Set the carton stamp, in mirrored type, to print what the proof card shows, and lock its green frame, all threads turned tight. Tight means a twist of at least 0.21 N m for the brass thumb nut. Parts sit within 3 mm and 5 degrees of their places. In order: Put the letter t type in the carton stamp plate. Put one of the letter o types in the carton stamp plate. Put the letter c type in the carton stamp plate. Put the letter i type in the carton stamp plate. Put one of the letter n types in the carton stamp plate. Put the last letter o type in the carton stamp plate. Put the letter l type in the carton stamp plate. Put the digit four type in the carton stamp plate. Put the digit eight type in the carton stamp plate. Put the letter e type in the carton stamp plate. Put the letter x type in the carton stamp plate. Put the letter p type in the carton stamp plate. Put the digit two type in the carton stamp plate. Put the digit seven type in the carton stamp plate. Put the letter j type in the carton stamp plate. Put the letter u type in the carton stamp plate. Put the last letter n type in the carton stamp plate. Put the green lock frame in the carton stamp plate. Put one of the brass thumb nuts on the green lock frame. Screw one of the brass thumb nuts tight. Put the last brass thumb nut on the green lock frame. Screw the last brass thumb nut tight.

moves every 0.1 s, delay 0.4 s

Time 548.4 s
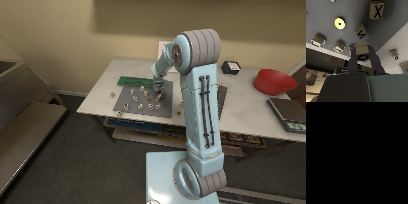C550 R515639380499600500588500548025e530534321

R561500506500515500500
R561500507500516500500
R560500506500516499500
R561500506500516499500e521507508
R560500506500515500500e522509510
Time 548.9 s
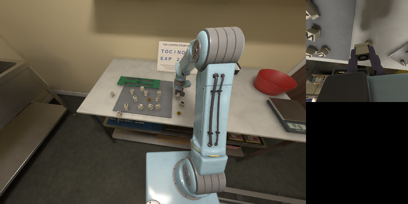C550 R552639384500600500599500517025e544534323

R561500507500515500500
R560500506500515500500
R559501506500516500500
R552502505500516500500
R543503504500516500500
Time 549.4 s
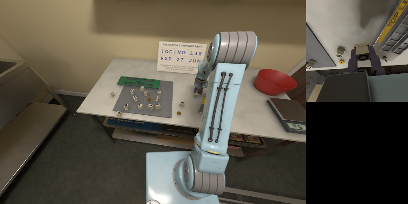C550 R586639387500600500599500487025e557538328

R530506503501515500500
R521508502501515499500
R511508501500512499500
R503506501500508500500
hold
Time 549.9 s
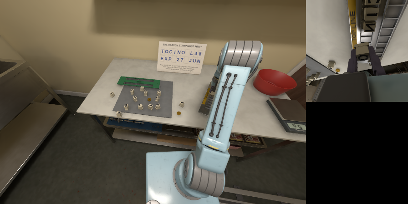C550 R608641390500600500592500461025e569546333

R500501500
hold
hold
hold
hold
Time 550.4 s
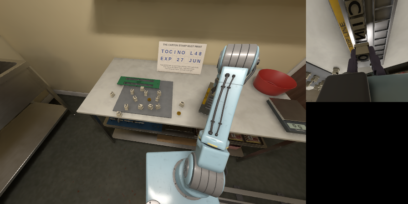C550 R611644390500600500586500449025e570548335

hold
R500502500
R500506501
R500514501
R500520500
R500519499
R500515500
R500511500
R500508500
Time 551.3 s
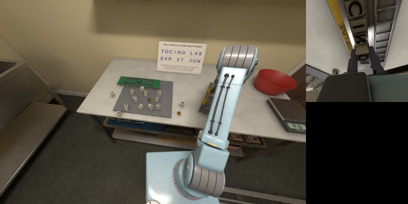C550 R611650390500600500586500449025e571551337

R500505499
hold
hold
R500501499499499500512
hold
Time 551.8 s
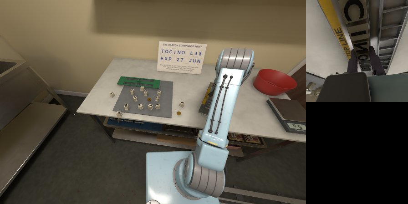C550 R611655390500600501586500449025e572553339

R500500500500500500500
hold
R499499501
R497499502
R497492502
R498482501
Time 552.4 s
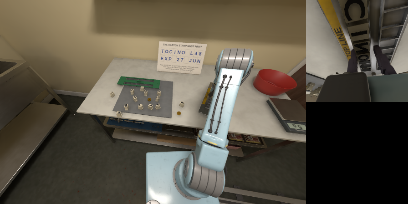C550 R611655390500600500586500450037e571553340

R496475499500496500496
R491474498500489500500
R478478496500481500500
R462486493500472500500
R451494491500467500500
